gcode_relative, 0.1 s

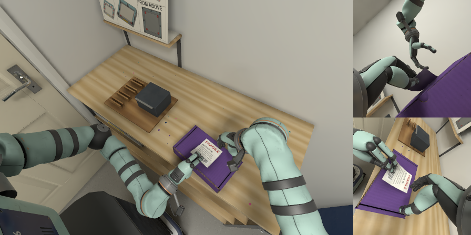R 513 -100 121, -10 -23 -97, 37 90 -25, 54, tips 13 7 104, 18 73 105, 3 73 105. L 446 -39 96, 89 -4 -45, -45 2 -89, 0, tips 13 -34 104, 18 -42 105, 4 -43 105. Base. Camera 281 -133 646, 36 40 -84, 68 -73 -6

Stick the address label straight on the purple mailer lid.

T1 G91 G1 X-0.7 Y10.0 Z-6.9 A-0.1 B-0.1 C-0.8 S33.9
T1 M100 (index) 0.0 -3.2 0.0
T1 M100 (middle) 0.0 -3.3 0.0
T2 G91 G1 X0.2 Y0.2 Z-3.9 A0.0 B0.7 C0.0 S0.5
